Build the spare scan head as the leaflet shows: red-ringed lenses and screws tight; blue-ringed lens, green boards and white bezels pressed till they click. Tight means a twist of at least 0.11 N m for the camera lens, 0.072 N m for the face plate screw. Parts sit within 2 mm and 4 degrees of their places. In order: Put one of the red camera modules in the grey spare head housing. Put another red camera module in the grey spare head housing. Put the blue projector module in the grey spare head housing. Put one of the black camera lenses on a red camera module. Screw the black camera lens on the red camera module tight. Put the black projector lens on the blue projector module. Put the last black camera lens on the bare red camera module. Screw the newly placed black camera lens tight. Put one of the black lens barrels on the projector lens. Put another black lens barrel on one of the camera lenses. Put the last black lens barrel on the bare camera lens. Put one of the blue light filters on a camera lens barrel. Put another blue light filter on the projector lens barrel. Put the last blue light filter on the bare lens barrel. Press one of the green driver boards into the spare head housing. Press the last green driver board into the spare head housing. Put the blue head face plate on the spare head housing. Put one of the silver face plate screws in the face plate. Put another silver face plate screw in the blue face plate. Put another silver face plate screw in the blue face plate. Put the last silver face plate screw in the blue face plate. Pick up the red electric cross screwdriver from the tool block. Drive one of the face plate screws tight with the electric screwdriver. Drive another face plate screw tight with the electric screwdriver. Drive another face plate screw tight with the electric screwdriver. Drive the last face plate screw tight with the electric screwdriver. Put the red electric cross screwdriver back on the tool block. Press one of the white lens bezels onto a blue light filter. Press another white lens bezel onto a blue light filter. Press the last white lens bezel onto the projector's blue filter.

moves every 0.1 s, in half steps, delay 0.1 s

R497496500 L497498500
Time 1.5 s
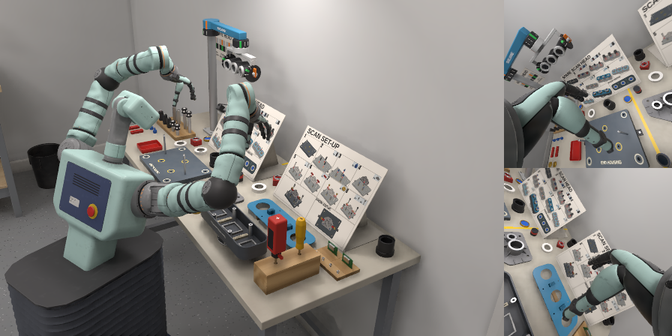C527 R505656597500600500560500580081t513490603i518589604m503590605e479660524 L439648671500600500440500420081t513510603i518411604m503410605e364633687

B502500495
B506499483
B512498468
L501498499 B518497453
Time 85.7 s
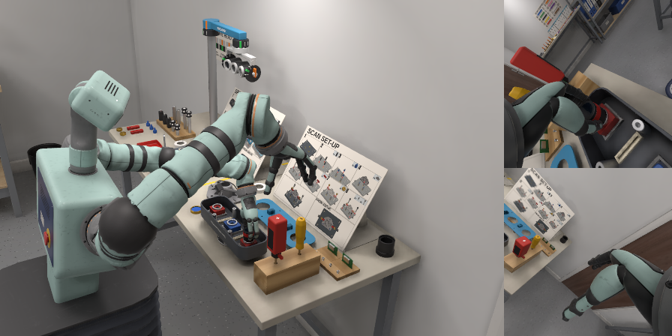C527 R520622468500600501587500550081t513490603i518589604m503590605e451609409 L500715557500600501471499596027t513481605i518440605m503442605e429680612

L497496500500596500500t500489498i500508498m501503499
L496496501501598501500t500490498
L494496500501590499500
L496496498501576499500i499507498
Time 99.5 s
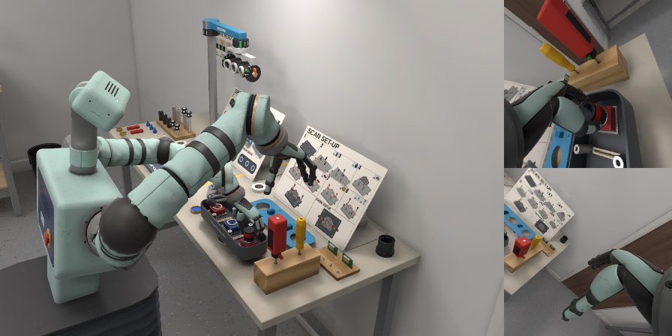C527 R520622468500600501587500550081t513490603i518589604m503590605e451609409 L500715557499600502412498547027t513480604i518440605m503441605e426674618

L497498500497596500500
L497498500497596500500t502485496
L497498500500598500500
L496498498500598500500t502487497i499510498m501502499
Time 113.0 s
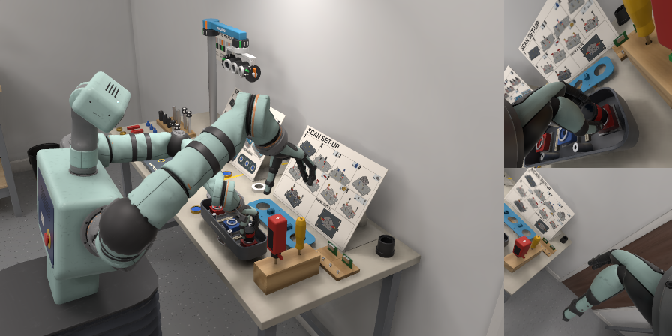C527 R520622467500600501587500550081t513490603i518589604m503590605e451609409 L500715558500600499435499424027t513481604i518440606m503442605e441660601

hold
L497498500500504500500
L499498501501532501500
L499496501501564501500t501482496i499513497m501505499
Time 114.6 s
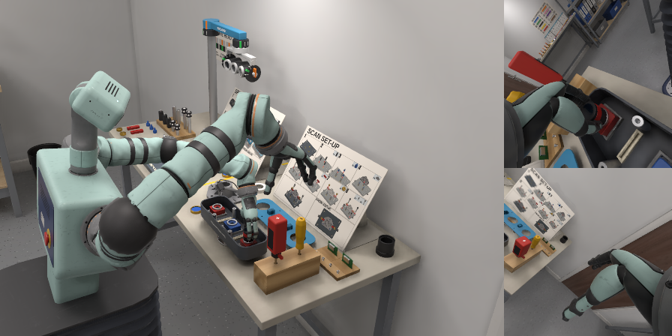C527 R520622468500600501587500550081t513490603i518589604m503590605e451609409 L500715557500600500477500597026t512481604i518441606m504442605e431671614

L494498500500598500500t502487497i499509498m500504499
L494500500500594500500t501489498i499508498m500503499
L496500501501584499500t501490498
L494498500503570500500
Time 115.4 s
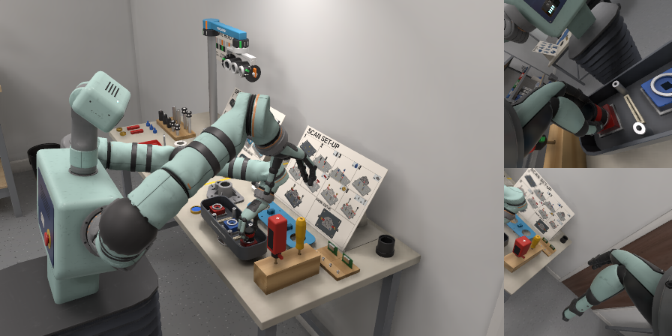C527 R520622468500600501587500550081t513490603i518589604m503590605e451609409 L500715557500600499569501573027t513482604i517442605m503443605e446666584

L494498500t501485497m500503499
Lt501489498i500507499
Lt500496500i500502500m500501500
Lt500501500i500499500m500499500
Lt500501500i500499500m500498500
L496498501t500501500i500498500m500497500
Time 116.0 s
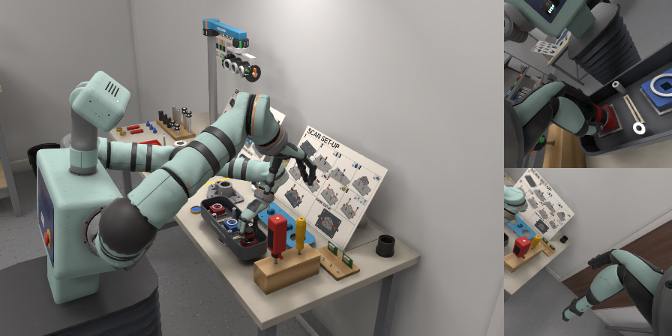C527 R520622468500600501587500550081t513490603i518589604m503590605e451609409 L500715557500600499569500573030t513484605i518441606m503442605e447666583

Lt500502500i500497500m500497500
Lt500505500i500494500m500493500
Lt500505500i500494500m500493500
Lt500503500
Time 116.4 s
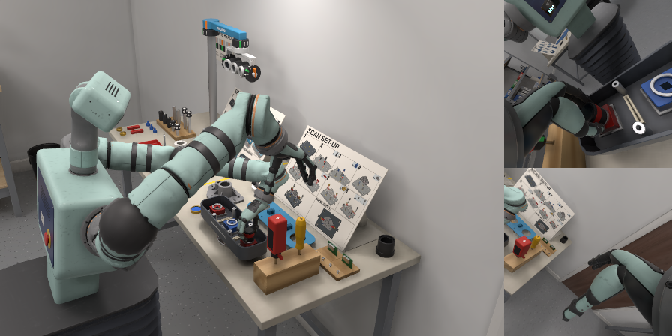C527 R520622468500600501587500550081t513490603i518589604m503590605e451609409 L500716557500600499569500573038t512487605i518436606m503437605e447666583

hold
hold
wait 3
L494496500500494500500
L494496500503466500500
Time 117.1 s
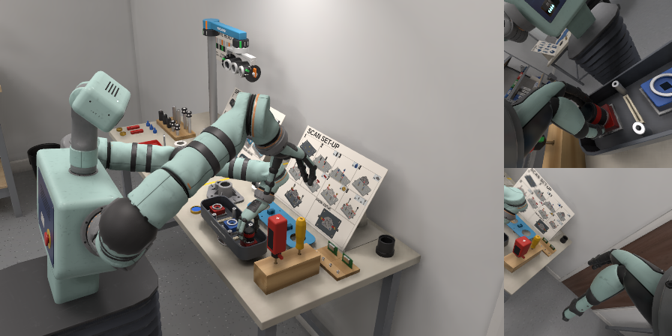C527 R520622467500600501587500550081t513490603i518589604m503590605e451609409 L500716557500600500568500573043t512489605i518434606m503433605e447666583

L494498500503436500500
L496498501500418500500
L497496503499406499500e455518596
L499496501499402499500
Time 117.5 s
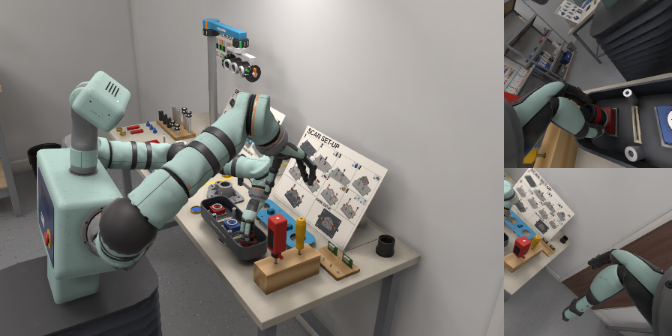C527 R520622468500600501587500550081t513490603i518589604m503590605e451609409 L500716557499600502524498597043t512489605i518433606m503433605e441670598

L497496500497402500500
L497496500497402500500
L497498500499402499500
L499496501499402499500
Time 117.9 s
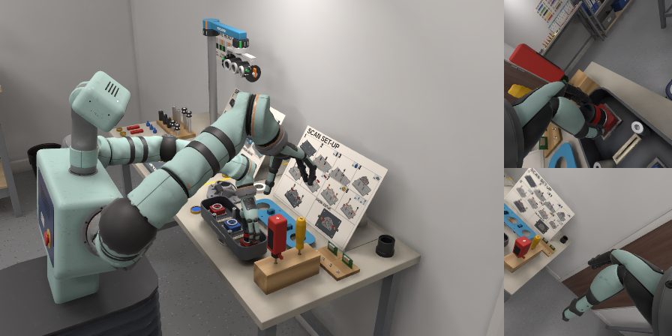C527 R520622468500600501587500550081t513490603i518589604m503590605e451609409 L500716557498600502451498587043t512489605i518433606m503433605e430670615

L499496501499402499500
L497496500499404499500
L497496500500404497500
L499496501500402497500
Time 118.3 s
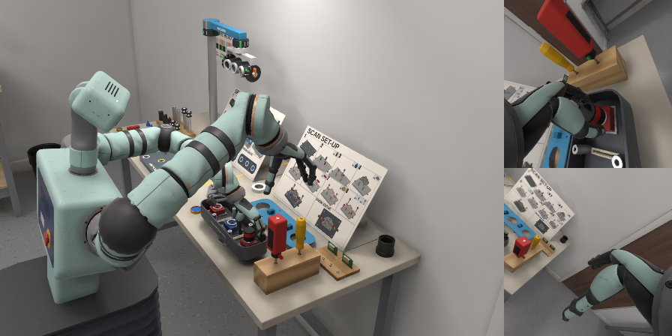C527 R520622468500600501587500550081t513490603i518589604m503590605e451609409 L500716557498600500405498530043t512489605i518433606m503433605e428663619

L499496501501402499500
L499496501501402499500
L499496501501404499500
L499496501503416500500
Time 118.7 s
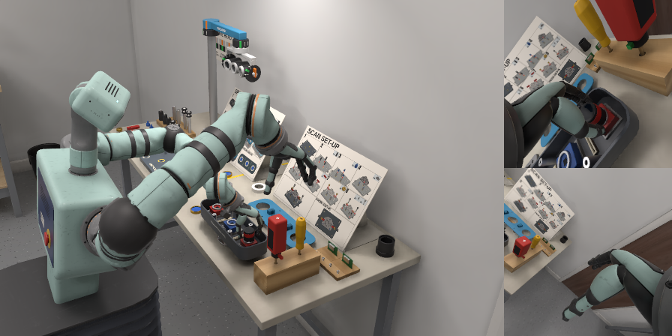C527 R520622468500600501587500550081t513490603i518589604m503590605e451609409 L500715557500600498410499457043t512489605i518433606m503433605e435660611

L497496500503432500500
L496496501503460500500
hold
hold
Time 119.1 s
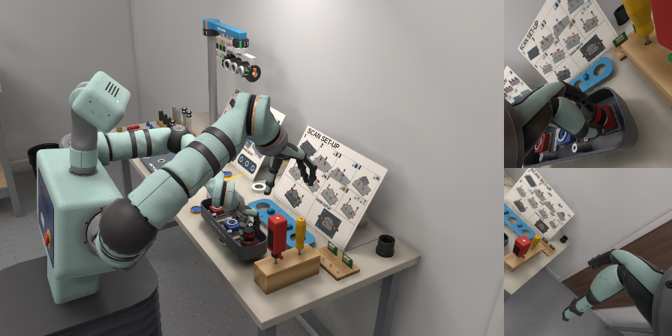C527 R520622467500600501587500550081t513490603i518589604m503590605e451609409 L500715557500600499435499424043t512489605i518433606m503433605e442655600

hold
Lt500496500i500503500m500502500
Lt500494500i500505500m500505500
Lt500493500i500506500
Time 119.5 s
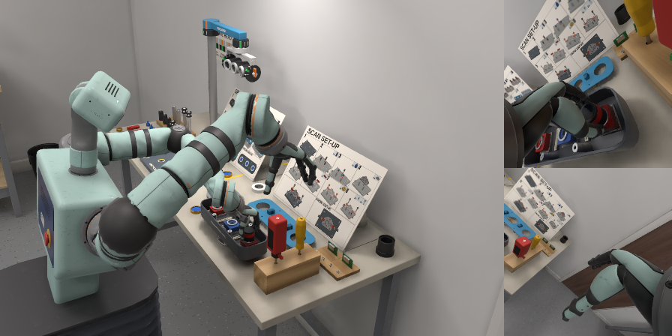C527 R520622468500600501587500550081t513490603i518589604m503590605e451609409 L500715558500600499435499424040t513487605i518435606m503434605e442655600

Lt500495500i500506500m500505501
Lt500495500m500505501
Lt500496499i500503499m500501500
Lt501488497i499508498m500502498
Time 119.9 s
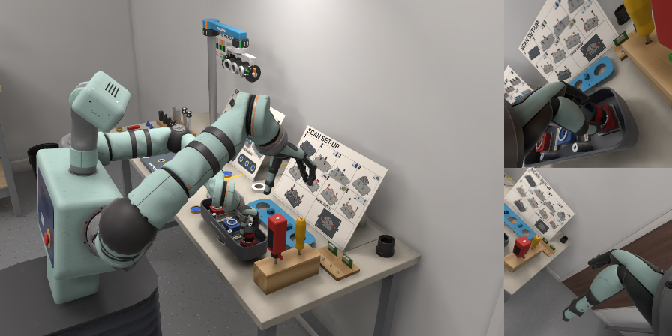C527 R520622468500600501587500550081t513490603i518589604m503590605e451609409 L500715558500600499435499424030t513482605i518440606m503440606e442655600

Lt502481495i499512497m500503498
Li499513496
Lt502480495i499515496m500505499
L499496501500504500500i499516496m500506499
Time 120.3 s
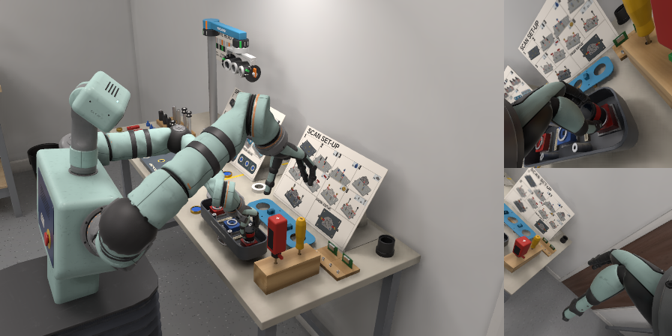C527 R520622467500600501587500550081t513490603i518589604m503590605e451609409 L500715557500600499435499424027t512480604i518440605m503441605e442655600

L499496501500532500500t502480494
L499496501501564499500t502481494i500515496m501504498
L499496501501584499500t501484496i500512497m501503499
L497498500500594500500t501487497i500510498m501502499
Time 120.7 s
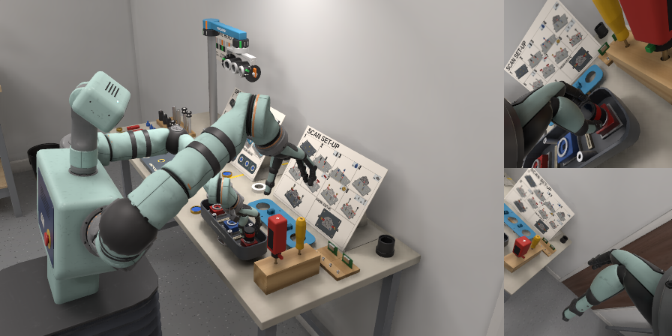C527 R520622467500600501587500550081t513490603i518589604m503590605e451609409 L500715557500600500414500450026t513480604i518441606m503442605e439658605

L497498500500598500500t501488497
L497498500499600499500t501489498i499509498
L497498500497598500500t500490498i499508498m500502500
L497496500497598500500m500501500
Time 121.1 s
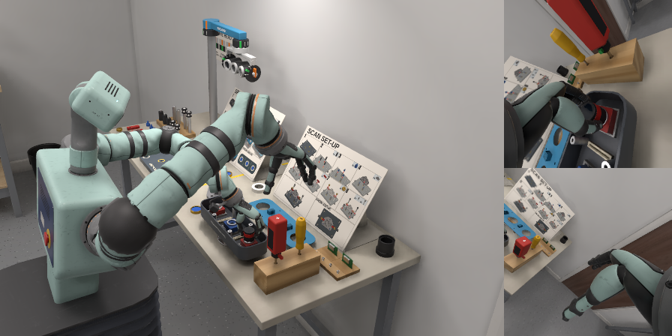C527 R520622468500600501587500550081t513490603i518589604m503590605e451609409 L500716557499600501402499522027t513481605i518441606m504441605e430663617

L497498500497598500500
L497496500499598499500t501490498
L496496498499598499500
L496498498497598500500t501488497i500509498m500502499
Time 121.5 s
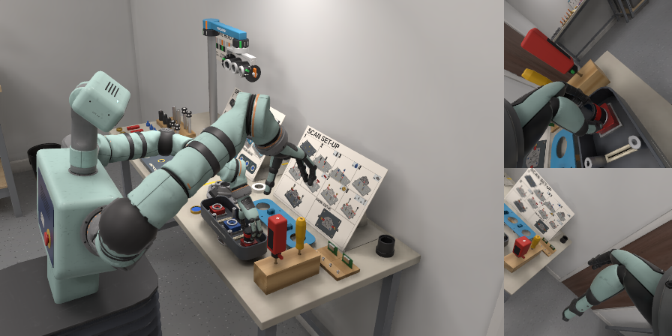C527 R520622468500600501587500550081t513490603i518589604m503590605e451609409 L500715557500600502443499582028t513481605i518440606m504441605e428666619

L497498500499598501500i500510498
L496498498499598501500
L496496498500598500500t501486496i499511497m500503499
L496496498500596500500t501484496i499512497m500504499
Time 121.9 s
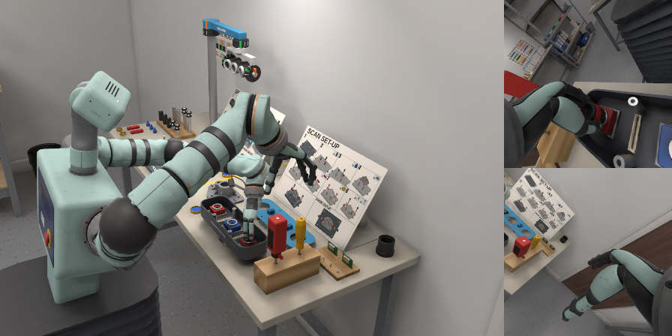C527 R520622468500600501587500550081t513490603i518589604m503590605e451609409 L500716557500600500515500599027t513481604i519441606m503441605e436670607

L496496498500584500500t501483496i499513497
L496496498503568500500t501482495i499513496
L494496500503540500500
L493496498503514500500t501483496i499512497
